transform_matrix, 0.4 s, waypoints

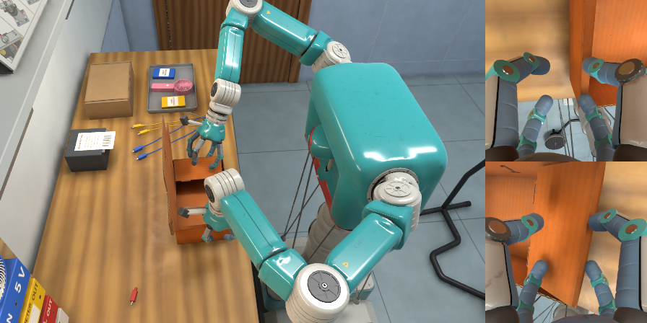R 473 -54 86, 38 39 -84, -52 -66 -54, 61, tips 0 -37 123, 37 0 123, 0 38 123, -38 0 124. L 443 191 87, 7 -13 -99, 71 -69 14, 46, tips 0 30 123, 29 0 123, 0 -29 123, -27 0 123. Base. Camera 474 725 958, -11 -65 -75, -99 12 3
right matrix: 0.767 -0.519 0.377 0.473 -0.639 -0.664 0.388 -0.054 0.049 -0.539 -0.841 0.086; gripper: 0.061; thumb: 0.000 -0.037 0.123; index: 0.037 0.000 0.123; middle: 0.000 0.038 0.123; ring: -0.038 0.000 0.124
left matrix: 0.704 0.707 0.068 0.443 0.709 -0.692 -0.135 0.191 -0.048 0.143 -0.989 0.087; gripper: 0.046; thumb: 0.000 0.030 0.123; index: 0.029 0.000 0.123; middle: 0.000 -0.029 0.123; ring: -0.027 0.000 0.123
base: 0.000 0.000 0.000

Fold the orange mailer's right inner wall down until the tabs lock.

right matrix: 0.750 -0.451 0.484 0.499 -0.643 -0.669 0.374 -0.047 0.155 -0.592 -0.791 0.086; gripper: 0.033; thumb: 0.000 -0.028 0.122; index: 0.026 0.000 0.121; middle: 0.000 0.026 0.121; ring: -0.026 0.000 0.121
left matrix: 0.715 0.696 0.071 0.446 0.670 -0.652 -0.355 0.195 -0.200 0.302 -0.932 0.071; index: 0.030 0.000 0.123; middle: 0.000 -0.030 0.123; ring: -0.046 0.000 0.128
